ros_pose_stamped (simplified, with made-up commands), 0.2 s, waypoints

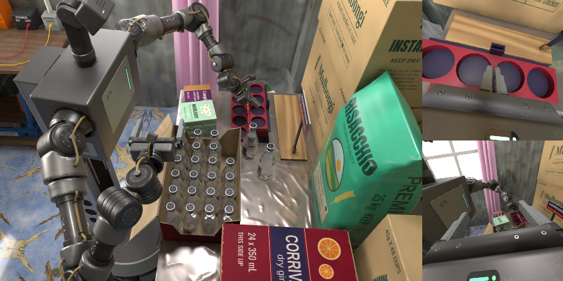R 328 -158 552, -11 99 -7, 99 12 11, 110. L 582 437 102, 70 11 -70, 16 -99 0, 4. Base. Camera 585 -768 1279, -11 62 -78, 98 20 1
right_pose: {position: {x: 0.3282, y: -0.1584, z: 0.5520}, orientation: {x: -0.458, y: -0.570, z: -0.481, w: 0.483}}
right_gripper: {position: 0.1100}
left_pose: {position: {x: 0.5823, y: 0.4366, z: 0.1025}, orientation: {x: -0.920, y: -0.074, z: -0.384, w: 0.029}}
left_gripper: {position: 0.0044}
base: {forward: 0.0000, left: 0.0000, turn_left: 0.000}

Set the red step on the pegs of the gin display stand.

right_pose: {position: {x: 0.3277, y: -0.1587, z: 0.5522}, orientation: {x: -0.458, y: -0.570, z: -0.482, w: 0.483}}
left_pose: {position: {x: 0.5815, y: 0.4358, z: 0.0967}, orientation: {x: -0.920, y: -0.074, z: -0.385, w: 0.029}}
left_gripper: {position: 0.0001}
